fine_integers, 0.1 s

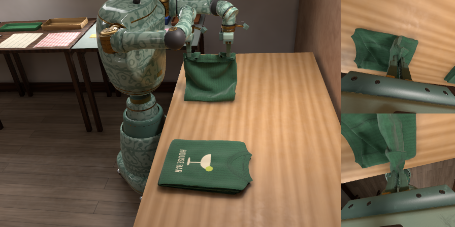R 313 52 221, 1 -5 -100, 30 -95 5, 7. L 506 109 220, 1 -5 -100, 29 -96 5, 7. Base. Camera 1043 -1460 993, -42 72 -56, 89 44 -10
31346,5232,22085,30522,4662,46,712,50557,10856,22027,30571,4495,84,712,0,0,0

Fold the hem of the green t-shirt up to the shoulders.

31082,6025,21843,30644,4674,31,425,50285,11655,21873,30636,4502,164,481,-1,16,0
